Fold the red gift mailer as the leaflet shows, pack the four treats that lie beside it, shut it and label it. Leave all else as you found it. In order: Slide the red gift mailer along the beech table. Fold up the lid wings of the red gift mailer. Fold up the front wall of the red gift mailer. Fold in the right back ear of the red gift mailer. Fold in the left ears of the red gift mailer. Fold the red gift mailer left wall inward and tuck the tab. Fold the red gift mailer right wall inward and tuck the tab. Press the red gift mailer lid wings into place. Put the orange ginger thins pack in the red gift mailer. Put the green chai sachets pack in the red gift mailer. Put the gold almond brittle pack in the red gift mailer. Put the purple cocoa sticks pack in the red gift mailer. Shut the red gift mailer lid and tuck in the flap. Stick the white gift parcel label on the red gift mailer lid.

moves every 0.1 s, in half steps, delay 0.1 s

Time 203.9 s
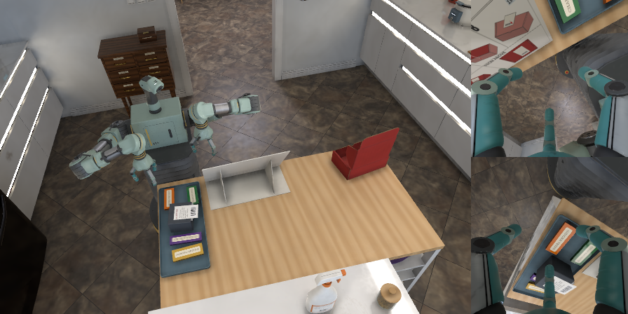C547 R371805510499600500599501517095t500443647i548528647m453528647e304768500 L441795546500600500402500478098t500560647i547473647m452472647e500753578

R592516483t500501500i499499500m501499500 Li505497500m496498500
R585526485500504497500t500505499
R569548489
R549564493t500502500
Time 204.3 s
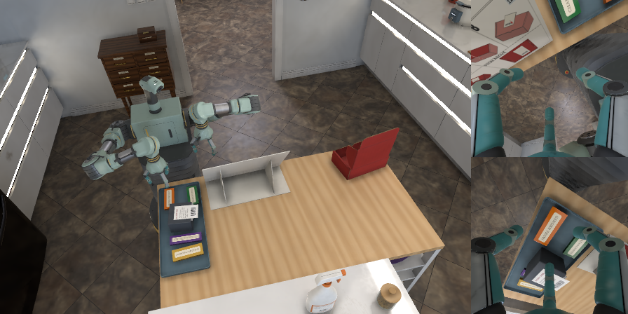C547 R387809507500600500599500515089t500445646i545526647m456526647e319768498 L441795546500600500402500478096t500556647i548472647m452472647e500753578

R525552496i501501500
R510528498
hold
hold
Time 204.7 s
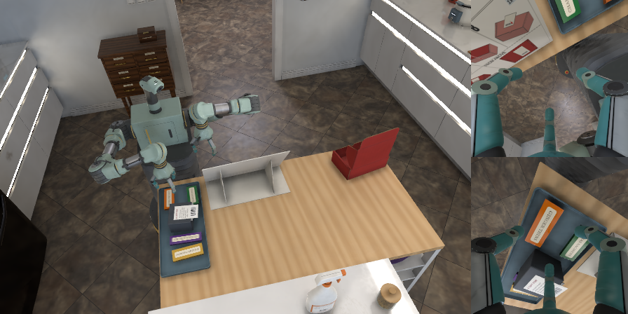C547 R392817505500600500599500514090t500447647i546526647m454526647e324775497 L441795546500600500402500478097t500556647i549472647m451472647e500753578

R497498503
hold
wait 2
R494498500 L497498500
hold
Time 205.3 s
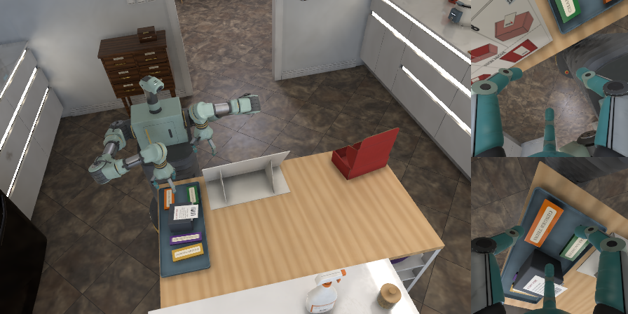C547 R392817506500600500599500514090t500447647i546527647m454526647e324775497 L441795546500600500402500478097t500556647i549472647m451472647e500753578

hold
hold
hold
R499536501500496500500
R500574503500494500500
